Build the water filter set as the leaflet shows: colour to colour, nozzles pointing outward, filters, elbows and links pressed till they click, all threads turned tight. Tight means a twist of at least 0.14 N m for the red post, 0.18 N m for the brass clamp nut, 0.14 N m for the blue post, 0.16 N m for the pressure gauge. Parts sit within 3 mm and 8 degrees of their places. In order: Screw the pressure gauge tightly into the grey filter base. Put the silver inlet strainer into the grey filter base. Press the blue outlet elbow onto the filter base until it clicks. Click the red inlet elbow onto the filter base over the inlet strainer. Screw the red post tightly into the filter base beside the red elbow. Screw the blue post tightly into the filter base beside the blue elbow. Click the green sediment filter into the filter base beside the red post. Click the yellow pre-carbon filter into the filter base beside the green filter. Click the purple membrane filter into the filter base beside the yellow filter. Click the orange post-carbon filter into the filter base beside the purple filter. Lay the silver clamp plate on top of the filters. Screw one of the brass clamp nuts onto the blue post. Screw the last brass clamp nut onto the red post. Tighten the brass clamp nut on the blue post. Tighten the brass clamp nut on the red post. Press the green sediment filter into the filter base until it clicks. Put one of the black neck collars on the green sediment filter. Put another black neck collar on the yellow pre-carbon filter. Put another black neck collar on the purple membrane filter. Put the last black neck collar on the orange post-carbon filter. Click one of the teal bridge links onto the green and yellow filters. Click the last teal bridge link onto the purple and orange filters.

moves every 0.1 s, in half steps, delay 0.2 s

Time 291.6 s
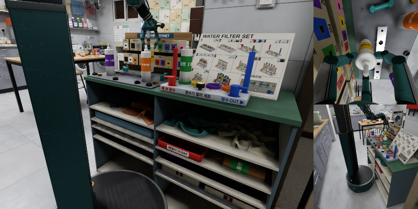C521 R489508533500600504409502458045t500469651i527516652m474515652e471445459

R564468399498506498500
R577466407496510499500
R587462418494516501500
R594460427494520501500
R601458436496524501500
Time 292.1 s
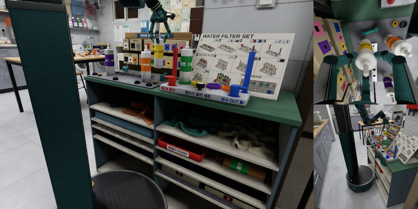C521 R505498510502600507406504466045t500469651i527516652m474515652e475459438

R604456439498528502500
R603456437498534500500
R599462432498536498500
R593472421503538496500
R583480409507540493500
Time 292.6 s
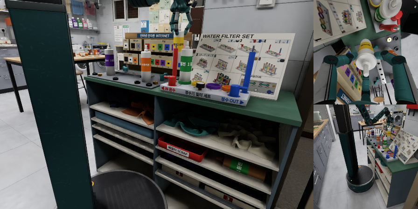C521 R531488492502600504400502490045t500469651i527516652m474515652e484459435

R563496394507540491500
R544512385510540489500
R524530382508538489500
R513540389503536494500
R505552414493530509500
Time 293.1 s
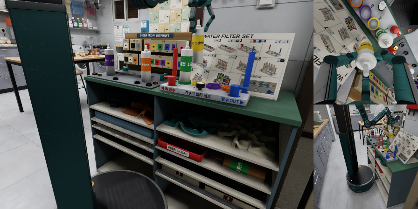C521 R549487466510599509404507526045t500469651i527516652m474515652e488462425

R505558442486524522500
R504554472487516520500
R503540490492508511500
R500522500495502503500
R498506500
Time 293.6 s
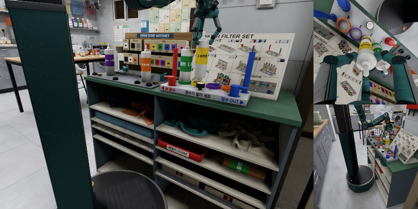C521 R550500449501600501411500546045t500469651i527516652m474515652e485464417

hold
hold
hold
hold
hold
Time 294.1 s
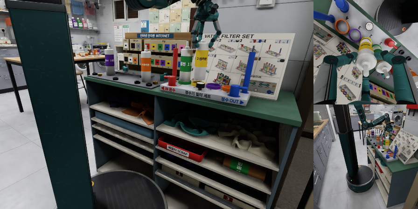C521 R550502449500600500412500547045t500469651i527516652m474515652e486464417

hold
hold
hold
hold
R500500500
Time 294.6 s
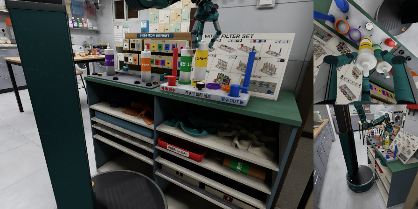C521 R550502449500600500412500547045t500469651i527516652m474515652e486464417

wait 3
R500508500500500502500
R498518500502500502500
R500520500
R500516498
R500516500500500500500
R498520500
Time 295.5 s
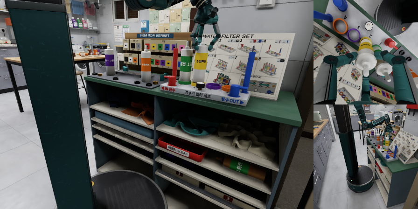C521 R550505449499600500412499547045t500469651i527516652m474515652e485464416

R498520500
R498518498500500502500
R496516497
R496520497
R496524497497500504500
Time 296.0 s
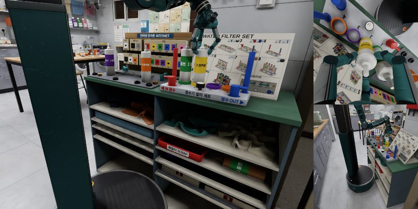C521 R550509449499600500411499547045t500469651i527516651m474515651e485464416

R496526497
R494528499
R495528495
R495528495
hold
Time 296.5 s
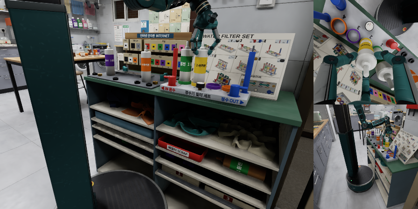C521 R550510449499600500412500547045t500469651i527516651m474515651e485464416

hold
R497518495
R498510498499500504500t500530486i463478477m537479476
R500504498500500502500t500511497i486492495m514492495
R500498498t500499500i500500501m500500501
R500498498500500500500t500499500m499500500
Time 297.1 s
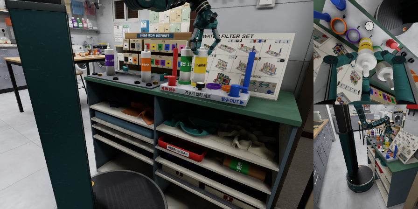C521 R550510449499600500412499547045t500469651i527516651m474515651e485464416

R500496498t500499500i501500500m499500500
R500480498t500499499i501500499m499500499
R500458500t500499499
R498430502t500492500i507504499m493504499
R489416506500496498500t500491501i508505500m491505500
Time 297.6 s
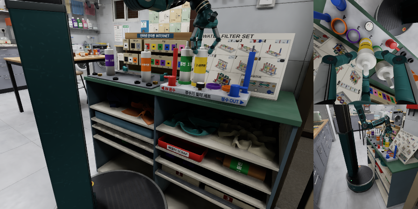C521 R550508449499600500412499547051t500466651i530517652m471517652e485464416

R455430530500480500500i507504501m492505501
R419456552500462500500t500496501
R397476565500450500500
R390486568500444502500
R390490568500444502500
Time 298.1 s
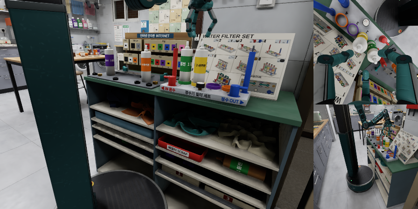C521 R541491454500600500406500534070t500457652i538522652m463522652e484464418

R393494567502444502500
R393498567502446502500
R390500568502448502500
R390502568500452502500
R390506568500454502500
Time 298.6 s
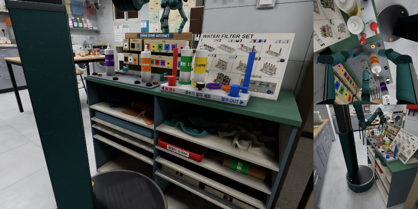C521 R513488472500600500401500485071t500456652i538522653m462522652e475465417

R390508568502458502500
R390510568502460502500
R390510568502464502500
R390512568502466502500
R392514569502470502500
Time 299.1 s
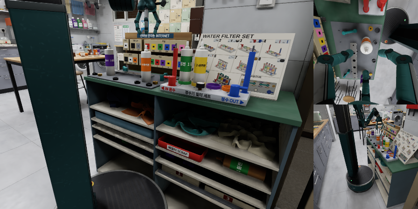C521 R485489489500600500415500448071t500456652i538522653m462522652e469464423

R392514569502474500500
R394514569502480500500
R394514571502484502500
R394516571500486502500
R396516569500490502500
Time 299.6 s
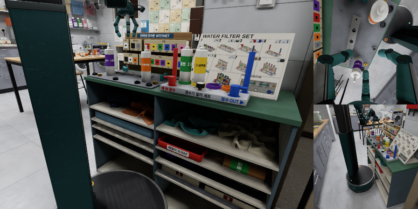C521 R456493507501600500431501428071t500456652i538522653m462522652e460460435

R407516563502494502500
R423514553
R446516536
R466516523
R486510510500500500500
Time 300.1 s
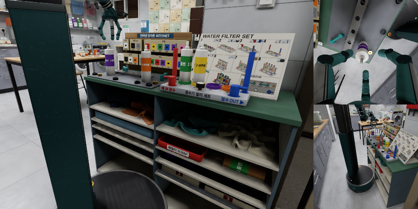C521 R431497524500600499437500422071t500456652i538522653m462522652e447449451

hold
hold
hold
hold
hold
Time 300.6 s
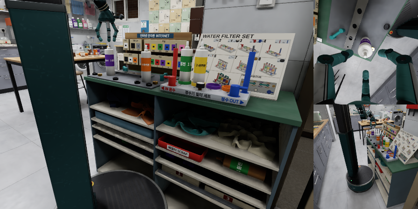C521 R427499527500600500437500422071t500456652i538522653m462522652e444445454

hold
R500518502
R500536502
R500546502
R500546502502500500500
R500546500
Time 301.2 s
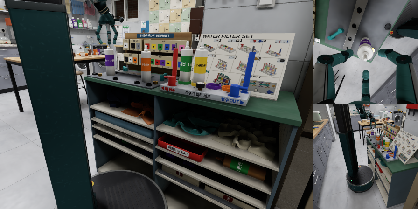C521 R427504527500600500437500422071t500456652i538522653m462522652e444445454

R500542500t500502500i498499500m502499500
R500530500t500505500i496497500m504497500
R500518500
R500510500t500505500i496497500m504497500
Rt500505500i495497500m504497500
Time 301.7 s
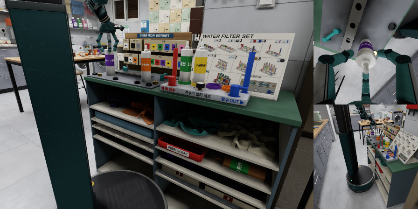C521 R427514527500600500437500422065t500459652i536521653m464521653e444444455

Rt500505500m504497500
Rt500505500i495497500m504497500
Rt500505500i495497500m504497500
Rt500505500i499499500m504497500
Rt500499500m501499500
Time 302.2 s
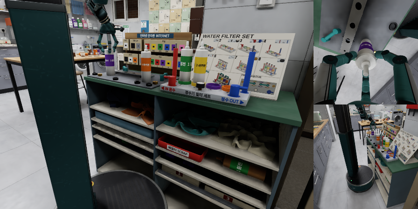C521 R427515527500600500437500422052t500466652i530517653m471517653e444444455

Rt500515494i479488491m519489491
Rt500531485i461478476m537479477
Rt500541476i452472461m546473462
R500496500m545474464
R500484500i454473463
R502470498502502500500
R518456491510508503500
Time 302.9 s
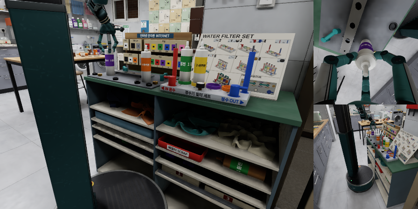C521 R427515527500600500437500422045t500469651i527516652m474515651e444444455

R540452478517516507500
R571458460519522507500
R597468450519528507500
R609476446517532505500
R613478448516534504500
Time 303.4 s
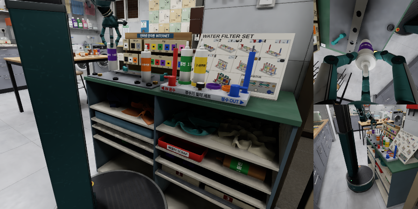C521 R434505523497599510429505429045t500469651i527516652m474515651e451454444

R612480452512534502500
R614480455508534501500
R616478459504536501500
R617476461502538500500
R617474465502538500500
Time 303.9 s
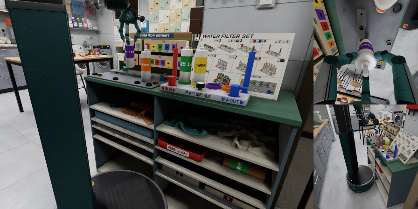C521 R464500510498597524412510454045t500469651i527516652m474515651e464463426

R617474465500540500500
R616472467496540499500
R616472467496540501500
R617470465496540501500
R615472461498540502500
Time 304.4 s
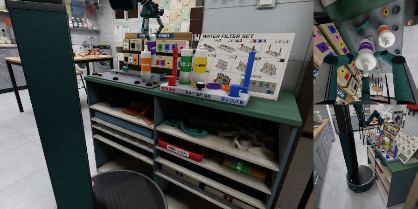C521 R495493500505597523401509488045t500469651i527516652m474515651e470464424

R614472457498538500500
R611472450498536498500
R606472439500532498500
R600474430501530496500
R591478421501526492500
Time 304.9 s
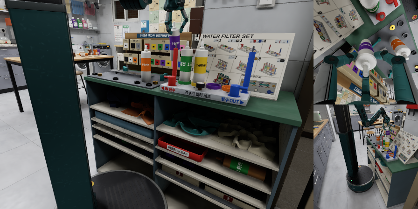C521 R525486489511598518403507522045t500469651i527516652m474515651e479462429

R584480414502522490500
R575484404502516490500
R570488397500514490500
R563498394497512491500
R559508394492512499500
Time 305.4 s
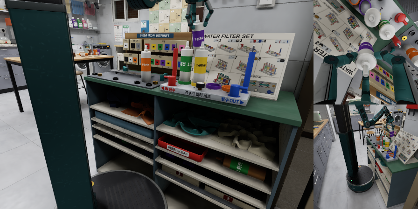C521 R549481468520597517410511543045t500469651i527516652m474515651e486462423

R551536407485512516500
R542562423481512531500
R527580456483510534500
R513582482488508526500
R503566496494504513500
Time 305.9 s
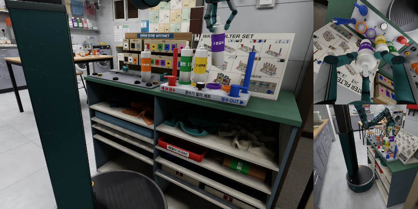C521 R563488442513599506415508552045t500469651i527516652m474515651e491462417

R498544500497500504500
R496522499
R498506500500500500500
hold
Ri454472463
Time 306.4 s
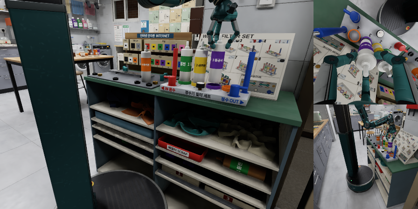C521 R565503440500600500416500554045t500469651i527516652m474515651e494461417

Ri454472463
Ri454472463
Ri454472463
Ri454472463
Ri454472463
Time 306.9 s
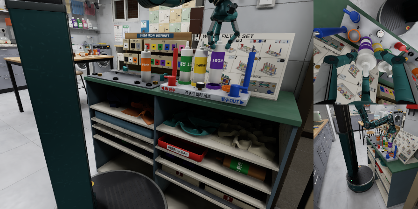C521 R565503440500600500416500554045t500469651i527516652m474515651e494461418

Ri454472463
Ri455472463
R498500500i455472463
R498504498i455472463
R498508498i455472463
R498512498i455472463
R500514500i455472463
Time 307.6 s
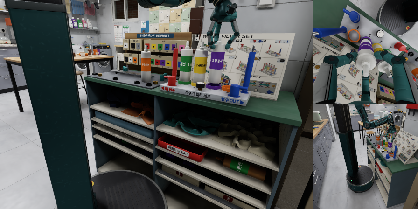C521 R565503440500600500416500554045t500469651i527516652m474515651e494461417

R500514500i455472463
R500516500i455472463
R498520500i455472463
R498520500i455472463
R496520497498500502500i455472463
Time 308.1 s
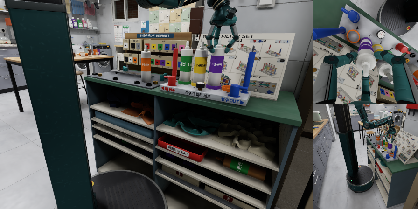C521 R564507439500600500416500554045t500469651i527516652m474515651e493462417

R496520497i455472463
R494524497t500539478i455472463m544474465
R494528499499500504500i455472464
R494532497499500506500
R492534497
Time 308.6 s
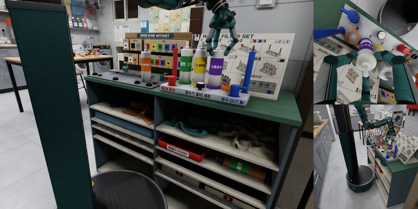C521 R564510439501600500416501554045t500469651i527516651m474515651e493462417

R492536497
hold
hold
R496522497
R498512498499500504500t500531485i462478476m536479477
R500504500500500502500t500511496i485492495m514492495
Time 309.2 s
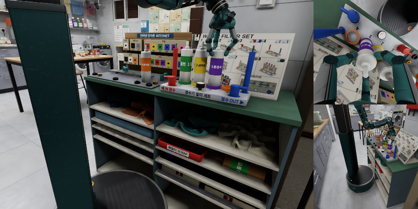C521 R564510439501600500416501554045t500469651i527516651m474515651e493462417

R500498500t500499500i499500500m500500501
R500498500t500499500i501500500m499500500
R500494498t500499500m499500500
R500478500t500499500i501500500m499501500
R500458500t500498499m499501499
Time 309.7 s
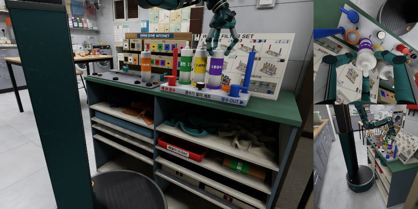C521 R564509439499600499416500554050t500466652i529517652m472516652e493462417

R498432502500496498500t500491500i508505500m492505500
R489418508500490498500t500491501i509505500m491505500
R453428529500474500500i507504500m493504501
R417452552500460502500t500497501
R395472563500456502500
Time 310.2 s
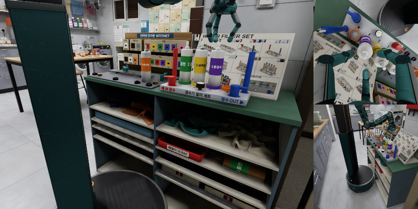C521 R563494441501600500413501550067t500458652i536521652m464521652e494461418

R391484566500458502500m499501500
R391494566500464502500
R390504568502470502500
R392512569502472502500
R393516567500474502500
